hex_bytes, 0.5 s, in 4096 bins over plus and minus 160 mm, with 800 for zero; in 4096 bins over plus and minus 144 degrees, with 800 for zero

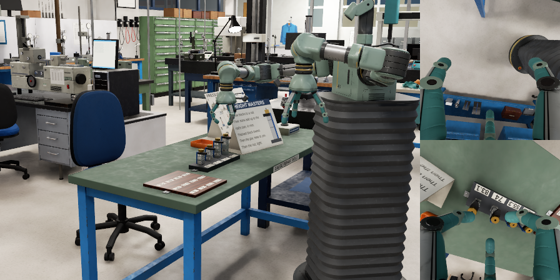R 77 406 2225, 0 100 0, -60 0 -80, 59, tips 0 -38 140, 33 19 139, -33 19 139. L 315 279 1634, 0 100 0, -13 0 99, 142, tips 0 82 147, 71 -41 147, -71 -41 147. Base. Camera 582, 0 22 98, 100 -1 0

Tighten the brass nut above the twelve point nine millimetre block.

8C69237008027FF74A9438008147FF8008008008008008008017FC802800800800000800800800800800800800800800800800800
